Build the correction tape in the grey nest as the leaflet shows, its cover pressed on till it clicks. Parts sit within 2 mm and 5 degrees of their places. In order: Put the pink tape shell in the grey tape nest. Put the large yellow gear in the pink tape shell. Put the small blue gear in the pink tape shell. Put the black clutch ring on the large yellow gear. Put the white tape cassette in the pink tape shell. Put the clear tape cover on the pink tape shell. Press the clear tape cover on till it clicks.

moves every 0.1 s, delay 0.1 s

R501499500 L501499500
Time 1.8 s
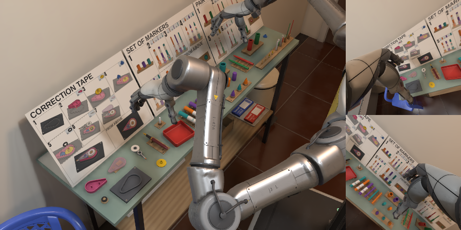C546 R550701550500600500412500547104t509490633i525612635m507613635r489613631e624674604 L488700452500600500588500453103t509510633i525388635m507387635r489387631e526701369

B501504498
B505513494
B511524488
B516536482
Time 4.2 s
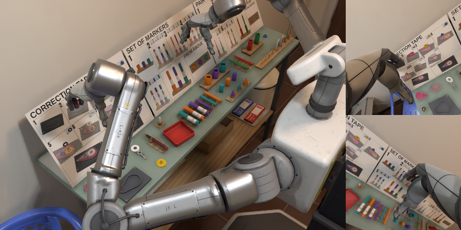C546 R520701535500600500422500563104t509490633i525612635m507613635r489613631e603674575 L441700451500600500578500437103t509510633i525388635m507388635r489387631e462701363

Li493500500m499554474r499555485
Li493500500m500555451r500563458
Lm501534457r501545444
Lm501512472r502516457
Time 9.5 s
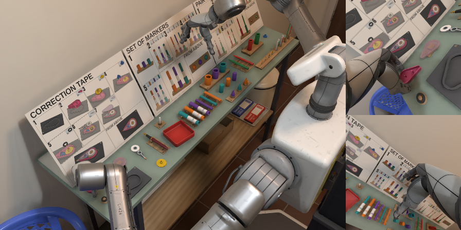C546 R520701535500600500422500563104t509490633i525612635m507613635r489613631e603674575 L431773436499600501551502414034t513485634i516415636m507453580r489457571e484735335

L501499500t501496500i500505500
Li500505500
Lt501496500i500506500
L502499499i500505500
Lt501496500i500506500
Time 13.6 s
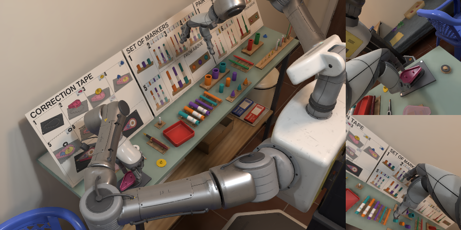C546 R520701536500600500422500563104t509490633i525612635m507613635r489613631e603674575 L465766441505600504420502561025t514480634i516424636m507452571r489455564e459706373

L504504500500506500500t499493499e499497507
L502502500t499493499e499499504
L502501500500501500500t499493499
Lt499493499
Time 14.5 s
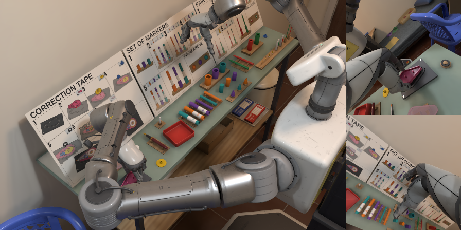C546 R520701535500600500422500563104t509490633i525612635m507613635r489613631e603674575 L467767441506600503426502568025t514480634i516424636m507452571r489455564e458703376

Lt499493499
Lt498493499
Lt498493499
Lt498493499
L501500500500500501500t498493499
L501501501500499503500t498493499e500497503
L501502501t498493499e499493502
L501503500t498493499e499494504
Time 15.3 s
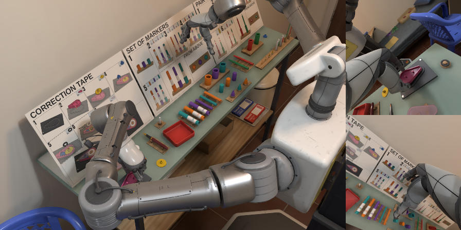C546 R520701535500600500422500563104t509490633i525612635m507613635r489613631e603673575 L467768441504600503426501567025t514480634i516424636m507452571r489455564e459703376

L501503499t498493499e499498502
L500501499t498493499
L501502499500500501500t498493499
L500501500498500503500t498493499
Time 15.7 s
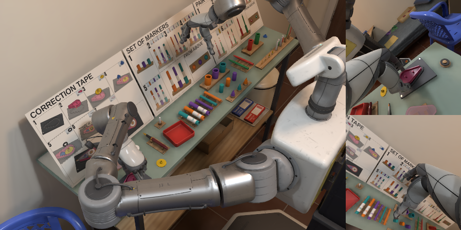C546 R520702535500600500422500563104t509490633i525612635m507613635r489613631e603674575 L467770441503600503426501567025t514480634i516424636m507452571r489455564e458701376

L501501500497500503500t498493499
L502500500497500502500t498493499
L501500500t498493499
L501500500t498493499
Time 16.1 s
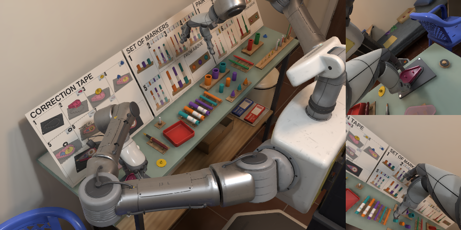C546 R520701536500600500422500563104t509490633i525612635m507613635r489613631e603674575 L466770441500600500426500567025t514480634i516424636m507452571r489455564e458701378

Lt498493499
Lt498493499
Lt498493499
Lt499497499i501503499
Lt500501500i500501500
Li500499500
hold
Lt500501500i500498500
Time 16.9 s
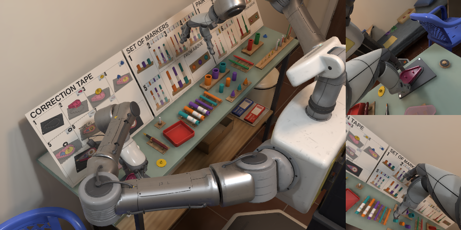C546 R520702535500600500422500563104t509490633i525612635m507613635r489613631e603674575 L466770441500600499426501567028t513482634i516423635m507452571r489455564e458701378

Li500498500
Lt499505500i500494500
Lt499505500i500494500
Li500496500
Lt500499500i500497500m500501503r500501503
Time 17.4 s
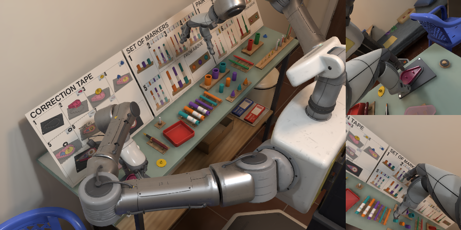C546 R520702535500600500422500563104t509490633i525612635m507613635r489613631e603674575 L466770441500600499426501567034t513485634i516418635m507452571r489455564e458701378

Lt500497500i500499500m500501506r500501505
Lt501496500m500500506r500501506
L501498500m500500505
L501497500m500500503r500501503
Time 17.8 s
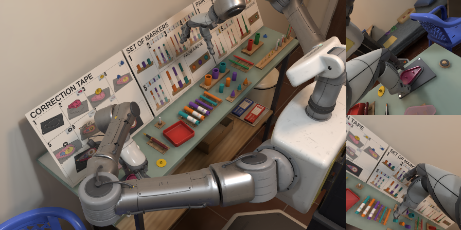C546 R520701535500600500422500563104t509490633i525612635m507613635r489613631e603674575 L466770441500600499426500567033t513484634i516416635m507453576r489456568e458701378

L501494500
L501492500m500500501r500500501e499493503
L501491499m500500501e499489504
L501491499e500489502
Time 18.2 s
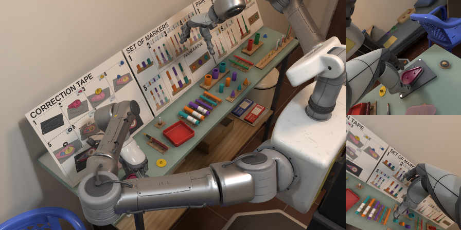C546 R520701535500600500422500563104t509490633i525612635m507613635r489613631e603674575 L466768441500600499426500567032t513483634i516416635m507453579r489457571e458699378

L501493499e500492502
L501496500
hold
hold
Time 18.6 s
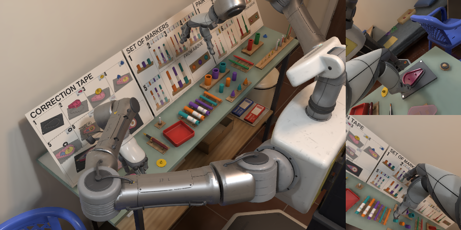C546 R520702535500600500422500563104t509490633i525612635m507613635r489613631e603674575 L467766441500600499426500567031t513482634i516416635m507453580r489456571e458695378

hold
Li500499500
Lt499506501i500492501
Lt497516501i499482501
Lt496524500i500479500
Lt497521498i501481498
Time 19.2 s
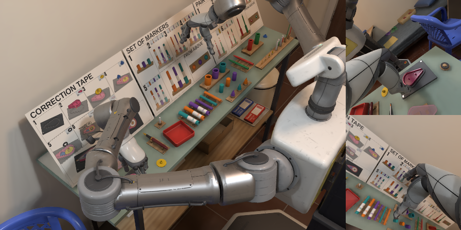C546 R520701535500600500422500563104t509490633i525612635m507613635r489613631e603674575 L466766441500600499426500567042t512489635i516407637m507453580r489456571e458696379

Li501489498
hold
hold
Lt500501500
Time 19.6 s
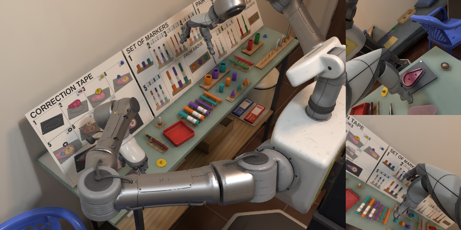C546 R520701535500600500422500563104t509490633i525612635m507613635r489613631e603674575 L466766441500600499426500567072t509509633i517389635m507453580r489456571e458696379

L503499502t501495501i500504501
L508498506499498500500t502491501i500507501
L515497513499494499500t502489500i500509500
L523496521499491497500t501492500i499506499
L530495528498488496500
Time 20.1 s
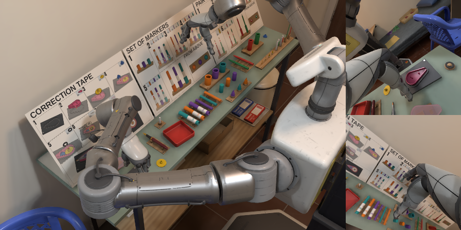C546 R520701535500600500422500563104t509490633i525612635m507613635r489613631e603674575 L470765444501600498423501564060t510502635i517398637m507453580r489456571e458696381

L535495532498486496500t501498499i500504499e497504529
L535496531498486496500t501495499i500507496e498503527
L530497526499488496500t502491496i500510493
L521500518500492496500t502490493i500510490
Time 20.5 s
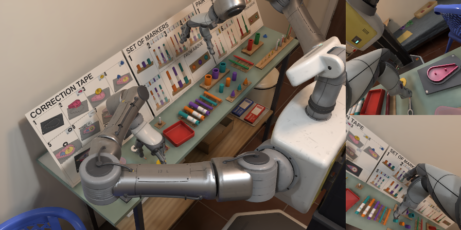C546 R520702536500600500422500563104t509490633i525612635m507613635r489613631e603674575 L483764457506600495413508548050t511496634i516406635m507453580r489456571e457697391

L512505510500496497500t503490490i501510491
L505506504500498499500t502490492i501510495
Lt502490495i501510498
Lt502492498i501510500
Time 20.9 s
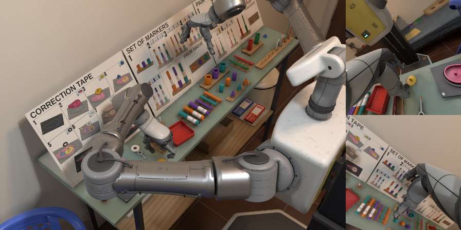C546 R520702535500600500422500563104t509490633i525612635m507613635r489613631e603674575 L489765462510599495409511541030t514482624i517419624m507453580r489456571e457700396

hold
Lt501496500i501505500
Lt500496500i500504500
Lt501494500i500503500
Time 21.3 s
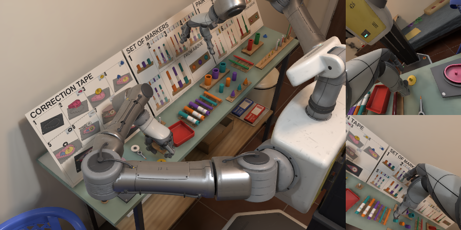C546 R520701535500600500422500563104t509490633i525612635m507613635r489613631e603674575 L489766463510599495409511541017t516475622i518429624m507453580r489456571e457700395

hold
Lt501495500
L501501499t500499499i500503499
L501505500t500497499i501505498m500500497r500500497
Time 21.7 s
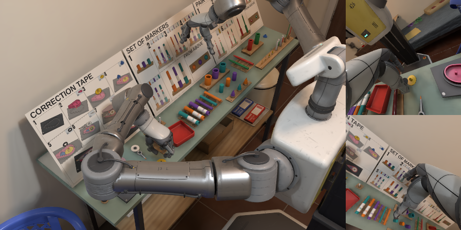C546 R520702536500600500422500563104t509490633i525612635m507613635r489613631e603674575 L489766463510599495409511541010t517469622i518431624m507453580r489456571e457700395

L501508500t500499500i500501500m500500501r499500500
L501509499t500496500i500502500m500500499r500500499
L501509499501500500500t500500501i499498501m500500502r500500502
L501509499
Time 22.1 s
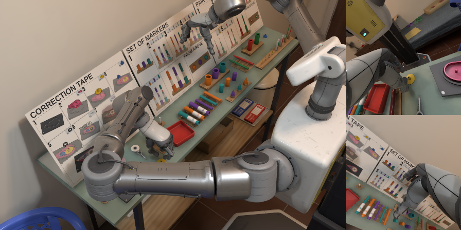C546 R520702536500600500422500563104t509490633i525612635m507613635r489613631e603674575 L489769463510599495409511541006t517466622i518434623m507453579r489456570e457702396

L501508499
L501507500i500499500
L501506500
L501504500
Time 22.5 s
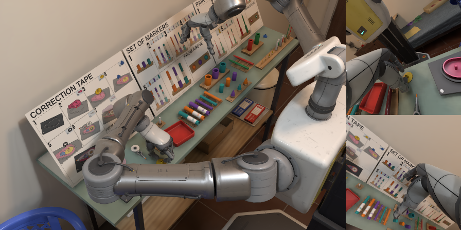C546 R520701535500600500422500563104t509490633i525612635m507613635r489613631e603674575 L490773463510599496409511541007t517467622i518432624m507453580r489456571e457704396

hold
hold
Lt500499500
L500499499t500496500i500504500
Lt501495500i500505500
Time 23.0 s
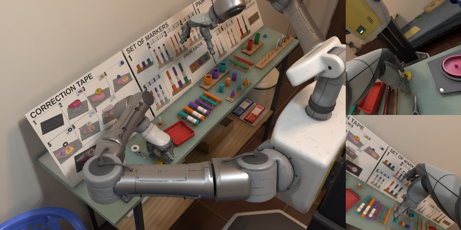C546 R520702535500600500422500563104t509490633i525612635m507613635r489613631e603674575 L490774463510599496409511541007t517466622i518432624m507453580r489456571e457705396

Lt501495500
L501499499t501495500i501505500
Lt501495500i501505500
Lt501495500i501505500
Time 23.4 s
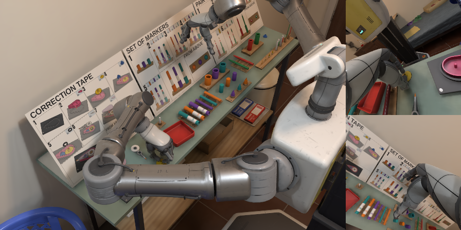C546 R520702536500600500422500563104t509490633i525612635m507613635r489613631e603674575 L489774462510599496409511541000t518460623i519438624m507453580r489456571e457705396

Lt501495500i500505500
Lt500498499i500502499
Lt500496498i500504498m500500498r500500498
Li501504497m500500496r500500497
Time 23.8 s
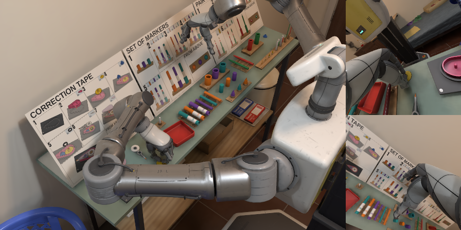C546 R520701535500600500422500563104t509490633i525612635m507613635r489613631e603674575 L489774462510599496409511541000t518458623i519440624m507453580r489456571e457705396

Lt501494498i501505498r500500497
Lm500500496r500500497
hold
Lm500500497r500500497
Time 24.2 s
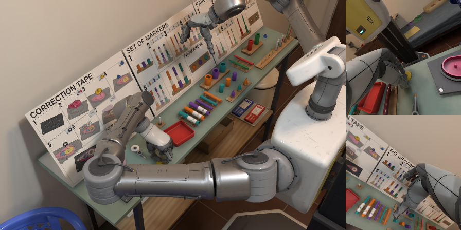C546 R520702536500600500422500563104t509490633i525612635m507613635r489613631e603674575 L489774462510599496409511541000t518458623i519440624m507453575r489456568e457705396

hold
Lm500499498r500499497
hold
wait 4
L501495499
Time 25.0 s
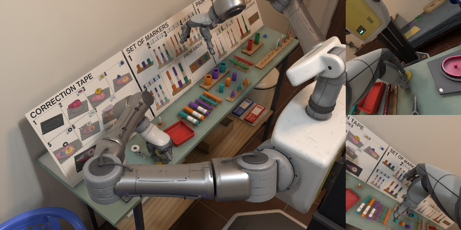C546 R520702536500600500422500563104t509490633i525612635m507613635r489613631e603674575 L489774462510599496409511541000t518458623i519440624m507452572r489455564e457705396

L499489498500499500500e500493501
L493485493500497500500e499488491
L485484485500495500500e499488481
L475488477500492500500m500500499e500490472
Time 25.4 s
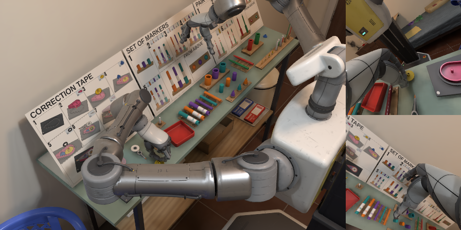C546 R521702536500600500422500563104t509490633i525612635m507613635r489613631e603674575 L487769460510599496408511538000t519455622i520442624m507452572r489455564e457702393

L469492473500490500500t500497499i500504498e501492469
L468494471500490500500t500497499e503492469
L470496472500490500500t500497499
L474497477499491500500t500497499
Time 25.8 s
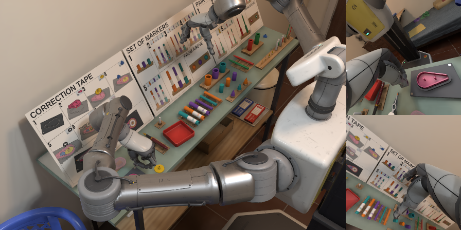C546 R520701535500600500422500563104t509490633i525612635m507613635r489613631e603674575 L474766449511599498404511524000t519455622i519443623m507452571r489455564e458697379

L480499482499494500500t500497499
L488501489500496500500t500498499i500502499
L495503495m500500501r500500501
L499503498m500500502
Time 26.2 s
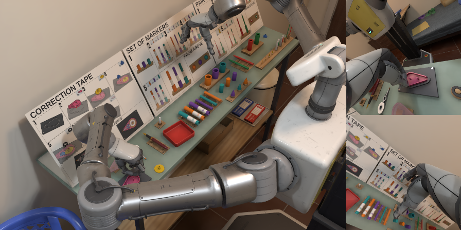C546 R520702535500600500422500563104t509490633i525612635m507613635r489613631e603674575 L466766442512599499402512516000t519455622i519442623m507452571r489455564e459696371

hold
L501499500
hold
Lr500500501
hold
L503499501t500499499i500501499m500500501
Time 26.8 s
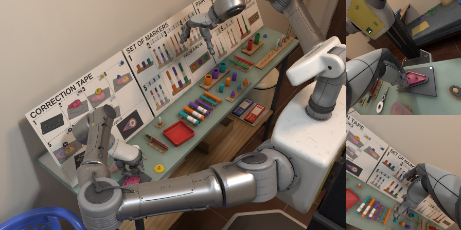C546 R520701535500600500422500563104t509490633i525612635m507613635r489613631e603674575 L466767442512599499402512516000t519455622i519442623m507452573r489455565e459697371

L508498504t499504500i499496500m500500502r500501503
L515497509t498509500i499492500m499499504r500501505
L523495514t498510501i499491501m499499504r500501505
L529494518m500500502e497497515
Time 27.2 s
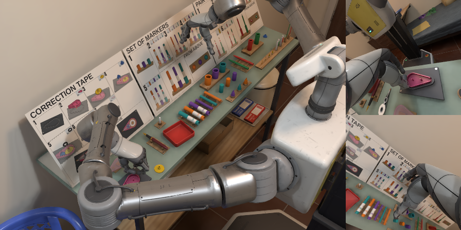C546 R520701535500600500422500563104t509490633i525612635m507613635r489613631e603674575 L470766445512599499402512516000t518461622i519437623m507452576r489456569e459697372

L534493521499500500500m500500502
L534494521
L529496518m500500502
L520500512
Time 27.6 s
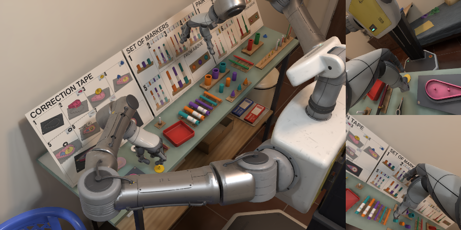C546 R520702536500600500422500563104t509490633i525612635m507613635r489613631e603674575 L484764454511599497402511516007t517466623i518432624m507452578r489457571e458696379

L511504506501499500500m500501501
L504505501m500501501
hold
hold
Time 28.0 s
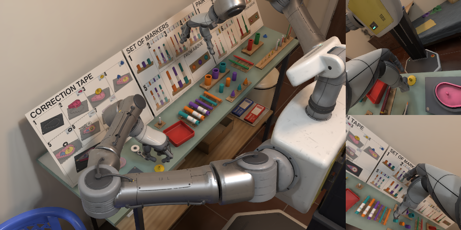C546 R520701535500600500422500563104t509490633i525612635m507613635r489613631e603674575 L488766456511599498402511515007t517466623i518432624m507453580r489457571e458698381

hold
L501504500
L501509500500501500500
L501512500
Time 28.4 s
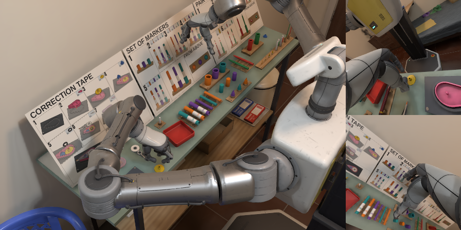C546 R520701535500600500422500563104t509490633i525612635m507613635r489613631e603674575 L488767456511599498402511515007t517466623i518432624m507453580r489457571e458698381

L501512501
L501511500
L501509500
L501506500
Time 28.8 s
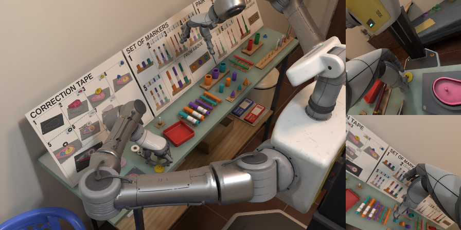C546 R520702535500600500422500563104t509490633i525612635m507613635r489613631e603674575 L488772456511599498402511516007t517466623i518432624m507453580r489457571e457702382

L501504499
L501502499
hold
hold
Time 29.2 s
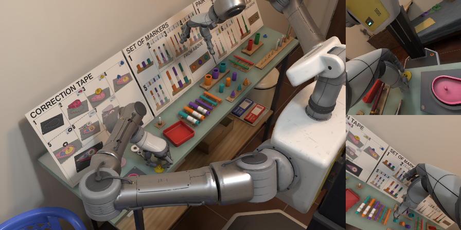C546 R520701535500600500422500563104t509490633i525612635m507613635r489613631e603674575 L488774456511599498402511516007t517466623i518432624m507453580r489457571e457703383

Lt500498500i500503500
Lt501494500i501506500
L500499499
Lt501494500i501506500
Lt501494500i500506500
Lt501494500i500506500
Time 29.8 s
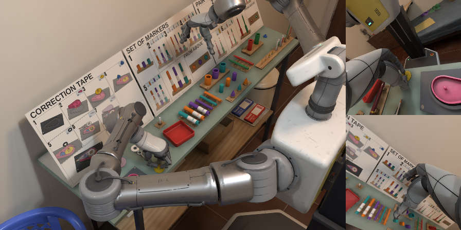C546 R520702535500600500422500563104t509490633i525612635m507613635r489613631e603674575 L488774456511599498402511516000t518460623i519438624m507453580r489457571e457703383

Lt500497499i500503498
Lt500496497i501504496m500500497r500500497
Lt500496497
Lt501494498i501505498m500500496r500500497
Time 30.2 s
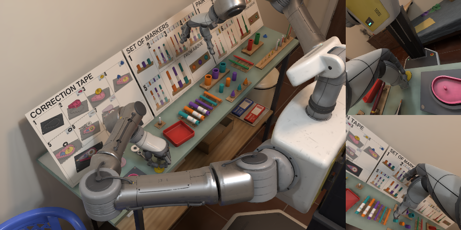C546 R520701535500600500422500563104t509490633i525612635m507613635r489613631e603674575 L488774456511599498402511516000t518459623i519440624m507453579r489457570e457703383

Lt500495499m500500497r500500497
Lm500500497r500499498
Lr500499498
hold
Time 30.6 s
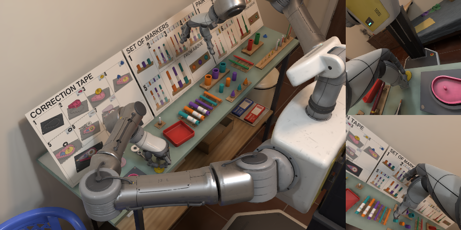C546 R520701535500600500422500563104t509490633i525612635m507613635r489613631e603674575 L488774456511599498402511516000t518459623i519440624m507453574r489456566e457703383

hold
hold
Lt501494498m500500499r500500499
Lm500499498
hold
Lr500499499
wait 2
L501496499e500497503
L501490499e499493500
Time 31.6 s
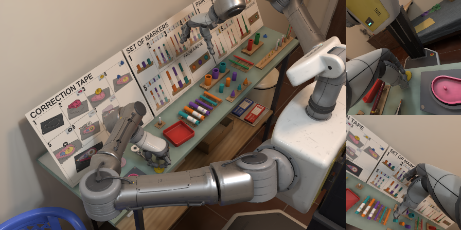C546 R520702535500600500422500563104t509490633i525612635m507613635r489613631e603674575 L488774456511599498402511516000t518458623i519440624m507452572r489455564e457703383

L497482497t500495498e500490498
L492476494t500496498i501505498e501489494
L481479487t500496498m500501501r500501501e501489490
L471487481t500496498e502491487
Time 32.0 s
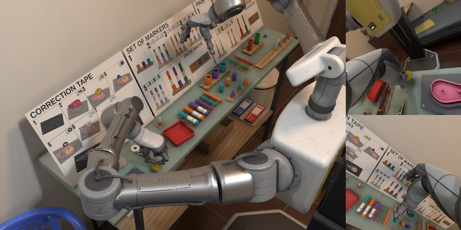C546 R520701535500600500422500563104t509490633i525612635m507613635r489613631e603674575 L485766454511599498402511516000t518458623i519440624m507452572r489455564e458698381

L466494479t500496499
L467498479
L473502482t500495499
L480504486t500495498
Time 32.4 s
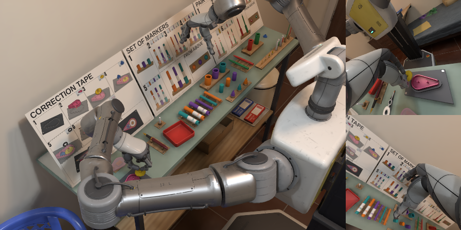C546 R520702535500600500422500563104t509490633i525612635m507613635r489613631e603674575 L470764445512599499402512516000t518458623i519441624m507453573r489456565e459695374

L489506492t500494498m500499499
L496506497t500495498r500499499
L500504499t500496498
Lt500496498m500500501r500500501
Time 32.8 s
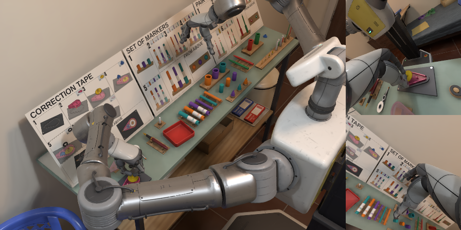C546 R520701535500600500422500563104t509490633i525612635m507613635r489613631e603674575 L466767442512599498402512516000t518458623i519440625m507452572r489455564e459697372

Lt500496498
L501499500t500496498
hold
L501500501t500496499
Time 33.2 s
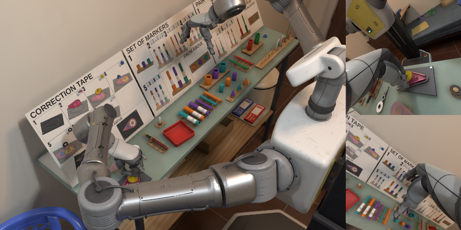C546 R520701535500600500422500563104t509490633i525612635m507613635r489613631e603674575 L466767442511599498402511516000t518458622i519440625m507452573r489455565e459697372

Lt500496499
L501501500
L501503500t500495498
L501504500t500495498
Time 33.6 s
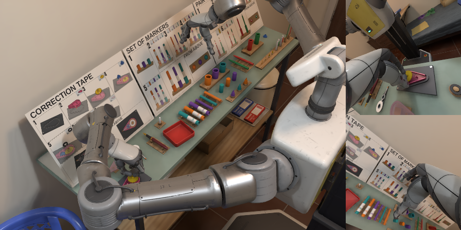C546 R520701535500600500422500563104t509490633i525612635m507613635r489613631e603674575 L466768443511599498402511516000t518458623i519440625m507452573r489455565e459697372

L501504500t500495498
L501505500t500496498
L501505500t500496498
L501503500t499496498
